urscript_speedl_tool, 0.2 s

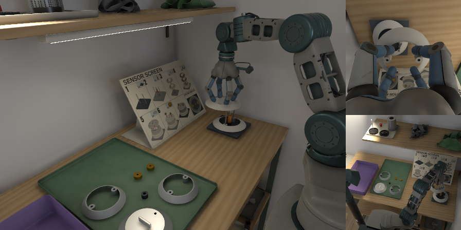R 200 369 887, -1 100 -1, -99 -1 -12, 60, tips 0 -41 157, 39 0 157, 0 39 157, -40 0 157. Base. Camera 532, -1 45 89, 100 3 0

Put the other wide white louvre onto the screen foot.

speedl(in_tool([-0.074, -0.151, 0.002, 0.00, -0.01, 0.04]), a=5)
rq_move(81)
set_thumb([0.000, -0.005, 0.000])
set_index([0.005, 0.000, 0.000])
set_middle([0.000, 0.010, -0.005])
set_ring([-0.005, 0.000, 0.000])
set_base([0.000, 0.000, 0.00])
